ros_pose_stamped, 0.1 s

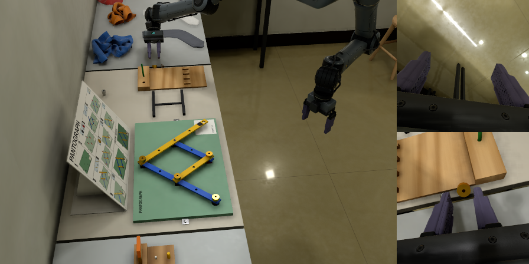R 364 -572 51, 46 59 -66, 78 -62 -1, 34. L 242 308 128, 0 0 -100, 0 100 0, 94. Base. Camera 1389 968 1220, -48 -56 -67, -76 65 0
right_pose: {position: {x: 0.3636, y: -0.5722, z: 0.0512}, orientation: {x: -0.822, y: -0.394, z: -0.368, w: 0.182}}
right_gripper: {position: 0.0337}
left_pose: {position: {x: 0.2420, y: 0.3084, z: 0.1282}, orientation: {x: 0.000, y: -1.000, z: 0.000, w: 0.000}}
left_gripper: {position: 0.0940}
base: {forward: 0.0000, left: 0.0000, turn_left: 0.000}

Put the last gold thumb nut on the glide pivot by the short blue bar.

right_pose: {position: {x: 0.3637, y: -0.5707, z: 0.0423}, orientation: {x: -0.823, y: -0.394, z: -0.367, w: 0.181}}
left_pose: {position: {x: 0.2422, y: 0.3082, z: 0.1282}, orientation: {x: 0.000, y: -1.000, z: 0.000, w: 0.000}}
base: {forward: 0.0001, left: 0.0001, turn_left: 0.000}
